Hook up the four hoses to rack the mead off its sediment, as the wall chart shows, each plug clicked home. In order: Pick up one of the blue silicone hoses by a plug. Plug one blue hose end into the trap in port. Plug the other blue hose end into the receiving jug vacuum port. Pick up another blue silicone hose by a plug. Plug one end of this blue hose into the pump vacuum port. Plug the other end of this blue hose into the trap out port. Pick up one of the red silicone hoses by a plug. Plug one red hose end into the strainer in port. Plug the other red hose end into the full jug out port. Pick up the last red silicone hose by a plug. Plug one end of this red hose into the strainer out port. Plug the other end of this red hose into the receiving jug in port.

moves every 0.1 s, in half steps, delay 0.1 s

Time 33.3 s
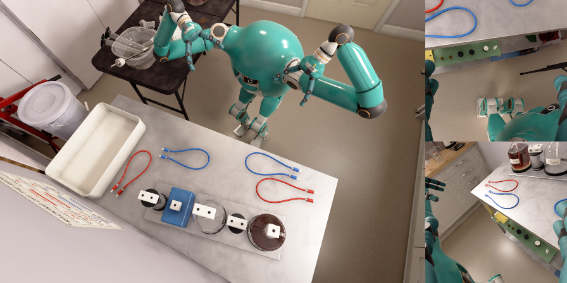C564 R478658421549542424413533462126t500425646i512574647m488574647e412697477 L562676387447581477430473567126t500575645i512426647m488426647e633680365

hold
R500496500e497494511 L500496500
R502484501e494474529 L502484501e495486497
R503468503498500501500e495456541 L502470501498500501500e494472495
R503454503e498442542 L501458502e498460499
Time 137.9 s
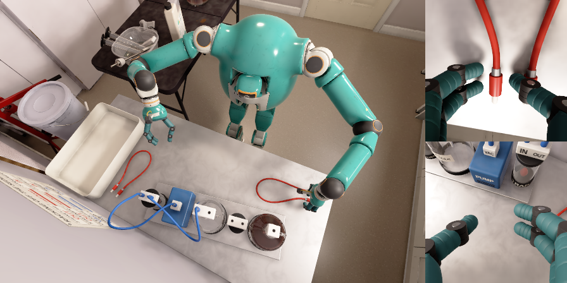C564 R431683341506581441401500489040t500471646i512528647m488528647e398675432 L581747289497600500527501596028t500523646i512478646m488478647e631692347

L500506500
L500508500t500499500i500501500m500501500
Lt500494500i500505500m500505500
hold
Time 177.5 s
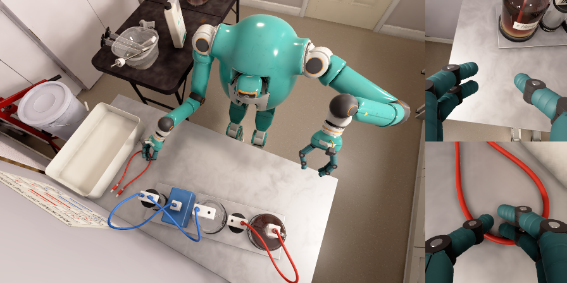C564 R394745347442569456439499580004t500489646i512510647m488510646e455740432 L569684307478581446407500537040t500529646i512472647m488472647e645675353

R576500513507478496500e518512528
R578500514507474496500e515510533
R580500514507472494500e517510531
R582500513505470495500e518510528
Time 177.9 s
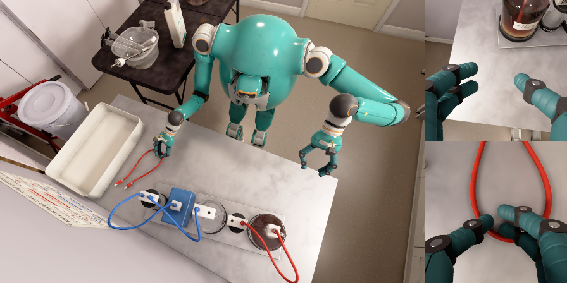C564 R412745350453573450425497566004t500489646i512510647m488510646e460742439 L569684307478581446407500537040t500529646i512472647m488472647e645674353

R583500515505468495500e517510531
R581500516505468497500e514508529
R580500514503468497500e514506527
R580502514503468497500e514506527
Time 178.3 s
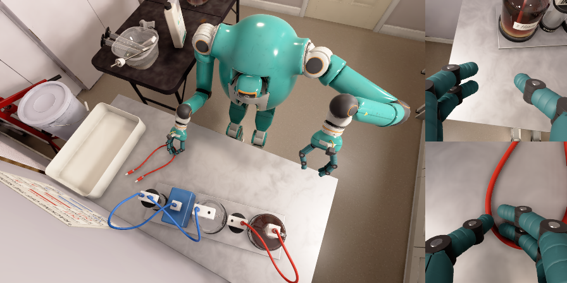C564 R429745353466575444413497549004t500489646i512510647m488510646e462744444 L569684306478581446407500537040t500529646i512472647m488472647e645675353

R581500516503470497500e514504527
R581500516501472496500e515504527
R580500514499474496500e517504526
R576500513499476498500
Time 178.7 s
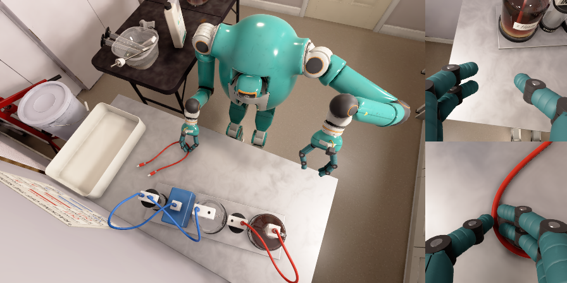C564 R449745357483577438403499526004t500489646i512510647m488510646e467745452 L569684306478581446407500537040t500529646i512472647m488472647e645675353

R570500512500480500500
R561502511500486500500
R548500508499490498500
R526500505
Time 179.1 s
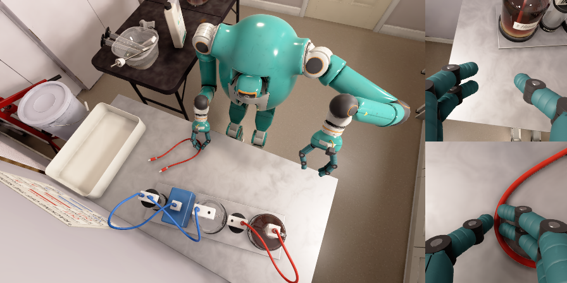C564 R462745359489576436401499515004t500489646i512510647m488510646e470746455 L569684307478581446407500537040t500529646i512472647m488472647e645675353

R509502502
hold
hold
R500486500t500496500i500504500m500504500
R501470496t500488500i500513500m500514500
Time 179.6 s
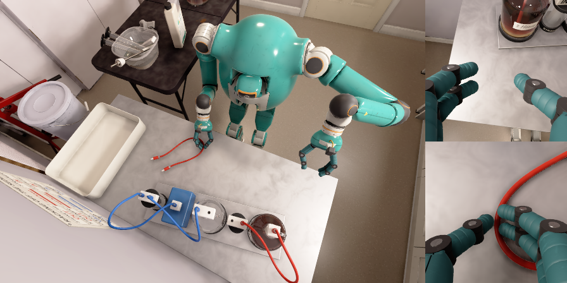C564 R464745359491576436401500514004t500489646i512510647m488510646e472746456 L569684307478581446407500537040t500529646i512472647m488472647e645675353

R502460485499496504500t500483500i500518500m500519500
R502460470499492511500m500515500
R505474451498486517500m500508500e471490446
R510488437497480521500e466488449
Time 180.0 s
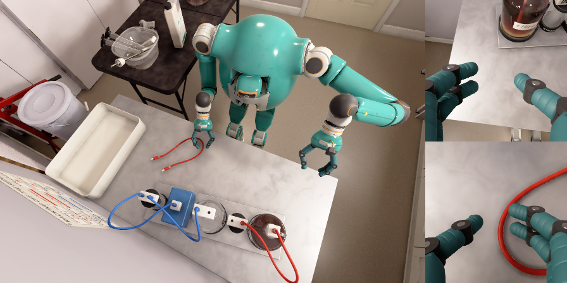C564 R465737356490576435401496511033t500474646i512524647m488525647e470745447 L569684307478581446407500537040t500529646i512472647m488472647e645675353

R513494432499476521500e465486447
R512494435502472522500t500499500
R511490441504470522500
R511488447503470520500
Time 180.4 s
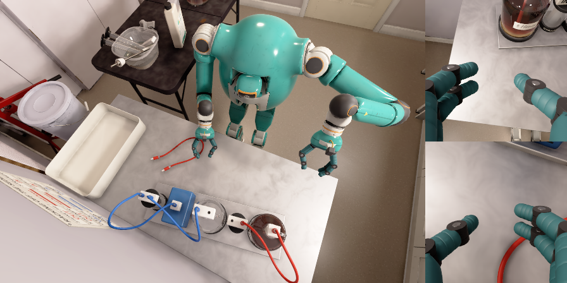C564 R467735342489574434402479493039t500471646i512528647m488528647e462742435 L569684306478581446407500537040t500529646i512472647m488472647e645675353

R508488454505470519500
R506488461507468519500
R503490464509468516500
R498492469509470516500
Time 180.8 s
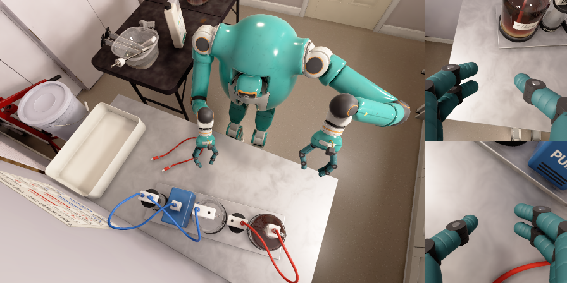C564 R469733330494576435413464467040t500471646i512528647m488528647e454735422 L569684306478581446407500537040t500529646i512472647m488472647e645675353

R493492475509470516500
R490494478509468518500
R487496481511470518500
R483498484512470515500
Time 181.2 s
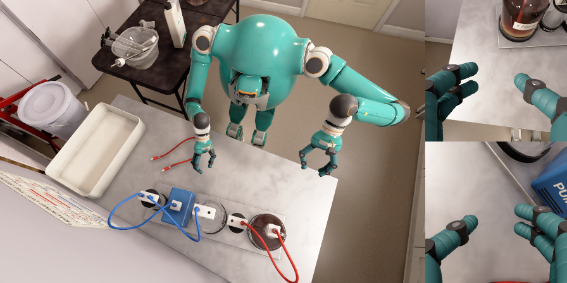C564 R468731325497580440429456445040t500471646i512528647m488528647e447729415 L569684306478581446407500537040t500529646i512472647m488472647e645675353

R480498489512470515500
R477498492512470515500
R475500492512470515500
R472498495512470515500
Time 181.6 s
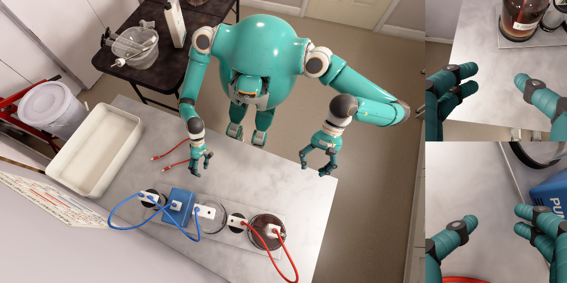C564 R464731323500585447446455429040t500471646i512528647m488528647e441724411 L569684306478581446407500537040t500529646i512472647m488472647e645675353

R470498498514470515500
R468498498516470514500
R465498499516470514500
R463498502516470512500
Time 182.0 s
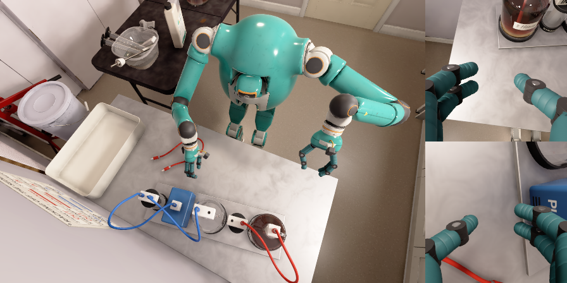C564 R457731322501590456470459414040t500471646i512528647m488528647e435717408 L569684307478581446407500537040t500529646i512472647m488472647e645675353

R460498505518470512500
R457496503518470512500
R455494504518470512500e466454488
R452492507519470509500e459442492
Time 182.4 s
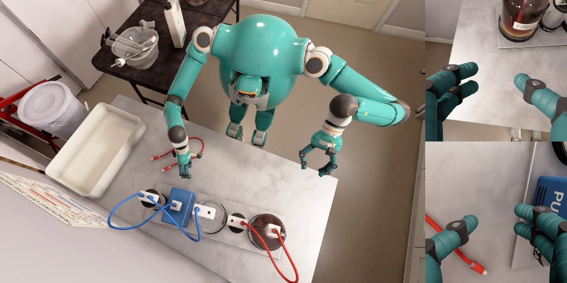C564 R448731323501595469495469405040t500471646i512528647m488528647e429709405 L569684307478581446407500537040t500529646i512472647m488472647e645675353

R449490510519470509500e461440494
R447488510519470507500e464440495
R445490513520470505500e467442494
R442486514520470505500e472440495
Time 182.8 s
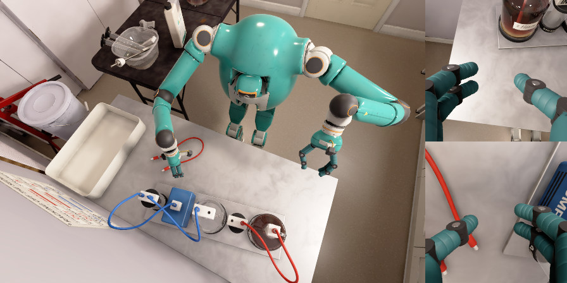C564 R435729326499599485522486403040t500471646i512528647m488528647e418693403 L569684307478581446407500537040t500529646i512472647m488472647e645675353

R439482520518470504500e473442501
R440484524515470500500e472448510
R453508525512476499500e479474514
R468536519508482498500
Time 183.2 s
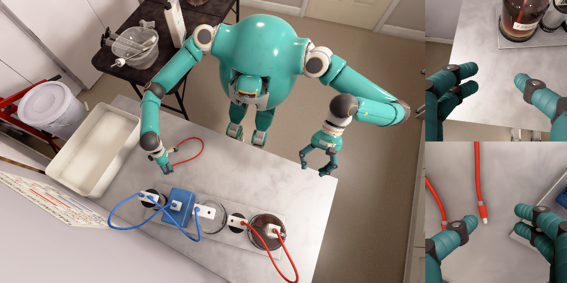C564 R422726330499600498543498410040t500471646i512528647m488528647e413683405 L569684307478581446407500537040t500529646i512472647m488472647e645675353

R484546510
R495542503
R500524500500500500500
R500508500
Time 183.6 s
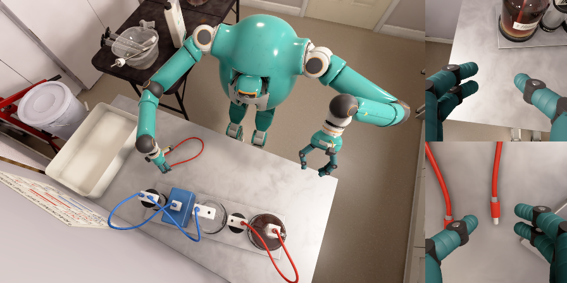C564 R419734333500600500548500413040t500471646i512528647m488528647e413686406 L569684306478581446407500537040t500529646i512472647m488472647e645675353

hold
hold
R498518501t500505500i500495500m500495500
R496536501499500502500
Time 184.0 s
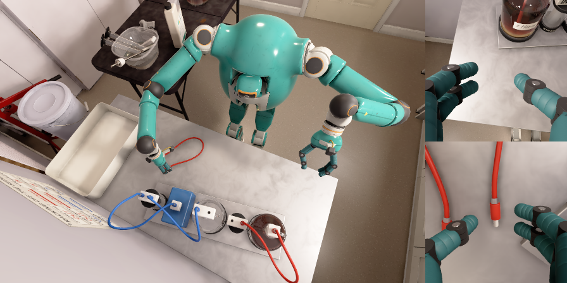C564 R419736333500600500548500413040t500471646i512528647m488528647e413687406 L569684306478581446407500537040t500529646i512472647m488472647e645675353

R496544501t500505500i500495500
R498540501t500506498i500495499m500496499
R498532501t500518494i500486496m500487496
R500522500t500501500i500499500m500499500
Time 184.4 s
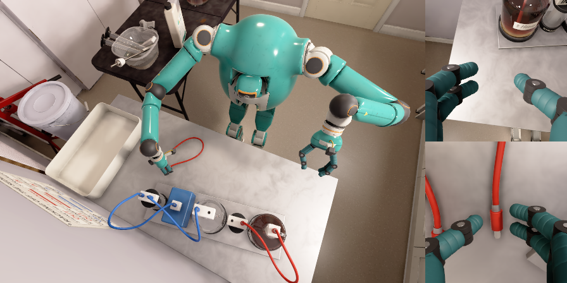C564 R418745333499600500549500413027t500478645i512522646m488522646e414690407 L569684306478581446407500537040t500529646i512472647m488472647e645675353

R500512500
Rt500491503
hold
hold
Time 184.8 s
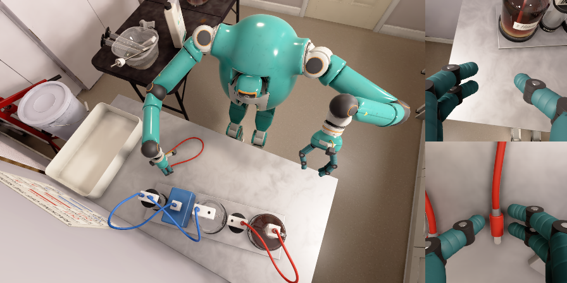C564 R418747333499600500549500413026t500478645i512521647m488521646e414692408 L569684306478581446407500537040t500529646i512472647m488472647e645675353

R500502500500502500500
R500504500
R500506500
R500506500
R500506500t500504500i500496500m500497500
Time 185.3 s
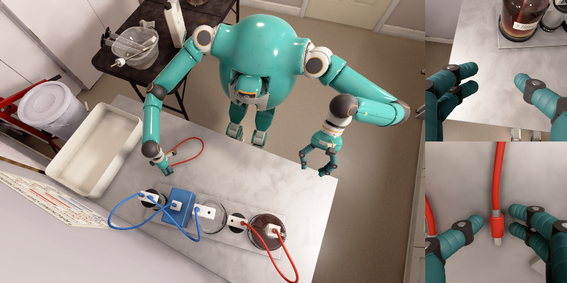C564 R418748333499600500548500412027t500477645i512521647m488522646e414692408 L569684306478581446407500537040t500529646i512472647m488472647e645675353

Rt500505500i500495500m500496500
R500506500m500496500
Rt500505500i500495500m500496500
R500508500t500505500i500495500m500496500
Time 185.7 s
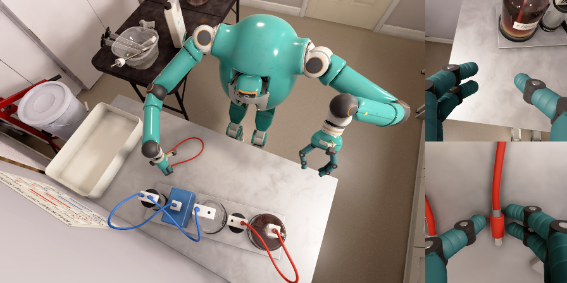C564 R418748333499600500548500412021t500480645i512518647m488519646e414692408 L569684307478581446407500537040t500529646i512472647m488472647e645675353

Ri500495500m500496500
R502506499t500505500i500495500m500496500
Rt500505500i500495500m500496500
Rt500500501i500495500m500495500
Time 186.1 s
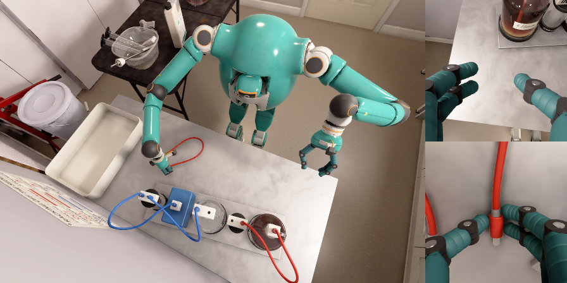C564 R418748333499600500548500412012t500484646i512513647m488514647e414692407 L569684307478581446407500537040t500529646i512472647m488472647e645675353

Rt500505498i500497499m500497499
Rt500513494i500492496m500492496
Rt500521490i500486493m500487494
R500506500t500522490i500484493m500484493
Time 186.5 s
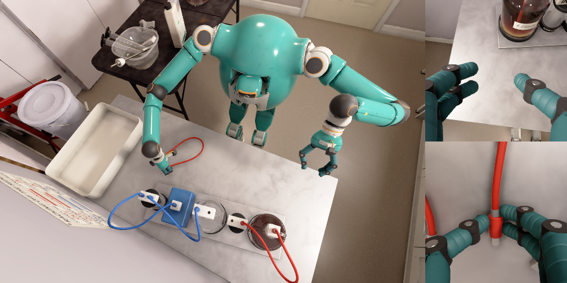C564 R418748333499600500548500412010t500485645i512511646m488513646e414692407 L569684307478581446407500537040t500529646i512472647m488472647e645675353

Ri500484493
hold
hold
R504478499498500501500
R508452498496502499500
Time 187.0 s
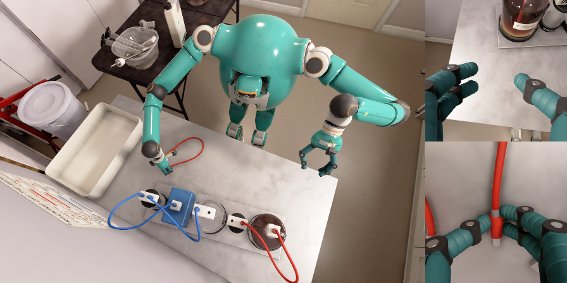C564 R418748333499600500548500412008t500487645i512511646m488513646e414692408 L569684307478581446407500537040t500529646i512472647m488472647e645675353

R506428492486506495500
R503418489481512491500
R507408486476518488500
R517404485474522486500
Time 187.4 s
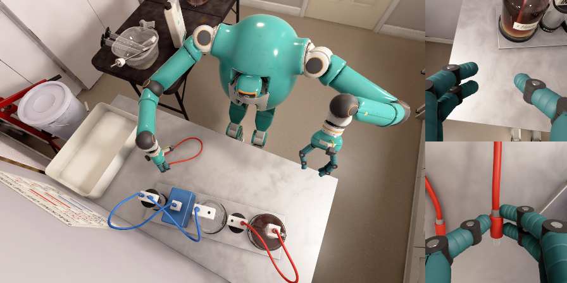C564 R420728330505599485539485409008t500487645i512511646m488513646e410687411 L569684307478581446407500537040t500529646i512472647m488472647e645674353

R524404487476522486500
R528404488477524483500
R530406490479524483500 L500500500
R535408491478524481500
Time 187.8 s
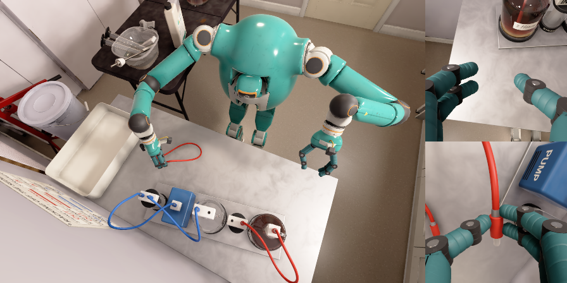C564 R425709327511594468522466408008t500487645i512511646m488513646e408685413 L569684306478581446407500537040t500529646i512472647m488472647e645675353

R535406493480526480500
R536406496482526480500
R537406498482524478500
R537408498484524477500
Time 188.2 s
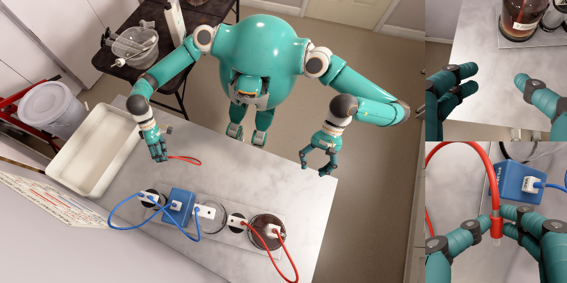C564 R433688326516586452498451413008t500487645i512511646m488513646e407681412 L569684307478581446407500537040t500529646i512472647m488472647e645674353

R537406500485524475500
R538406502485524475500
R541408506485522475500
R543410507486522473500
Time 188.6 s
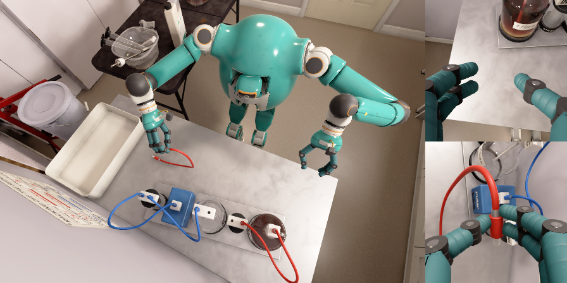C564 R442667326521576439473444422008t500487645i512511646m488513646e408677409 L569684306478581446407500537040t500529646i512472647m488472647e645674353

R546412508488522472500
R548412510488520472500
R549412514490520470500
R552414515492520469500
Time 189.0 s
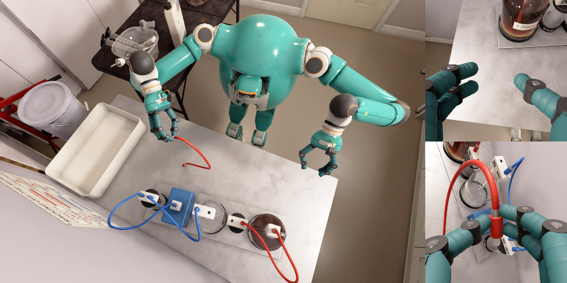C564 R452647327525565428449446433008t500487645i512511646m488513646e410671404 L569684306478581446407500537040t500529646i512472647m488472647e645674353

R554416515492518469500
R554418517491518467500
R553418519493518467500e513448486
R551416520495516466500e507438494
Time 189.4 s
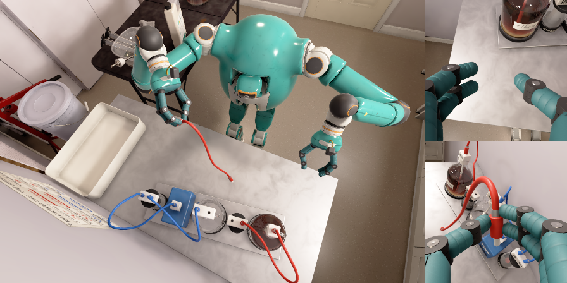C564 R465628331529554421428457445008t500487645i512511646m488513646e415662397 L569684306478581446407500537040t500529646i512472647m488472647e645674353

R549416520495516466500e517440487
R548422518497514466500
R550420518499512465500
R548426516501512467500
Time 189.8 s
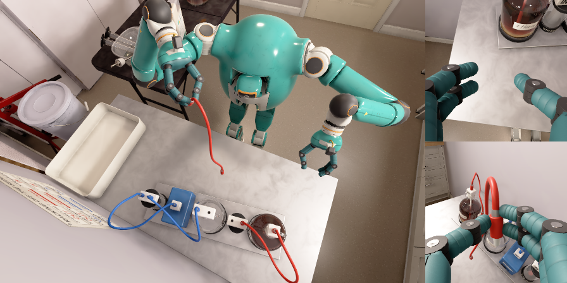C564 R477607336532543416413479456008t500487645i512511646m488513646e421646393 L569684306478581446407500537040t500529646i512472647m488472647e645674353

R541438514502512470500
R532450512502510475500e518456499
R527460507501506481500e506458509
R522466506501504487500e508464506
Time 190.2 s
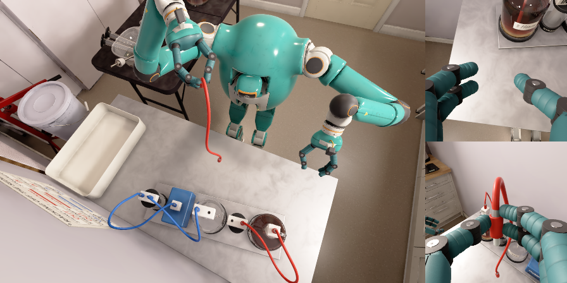C564 R485595338533538414407497463008t500487645i512511646m488513646e426636392 L569684306478581446407500537040t500529646i512472647m488472647e645674353

R515482502
hold
R499500498
hold
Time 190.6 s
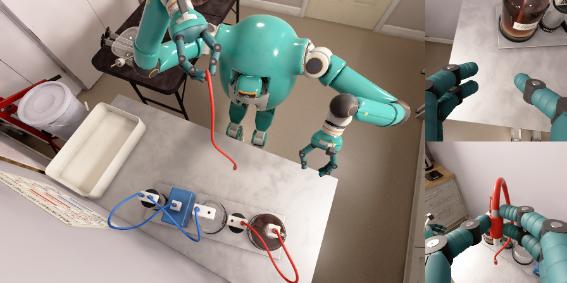C564 R487592339533538414407500464008t500487645i512511646m488513646e427633392 L569684306478581446407500537040t500529646i512472647m488472647e645675353

hold
hold
hold
hold
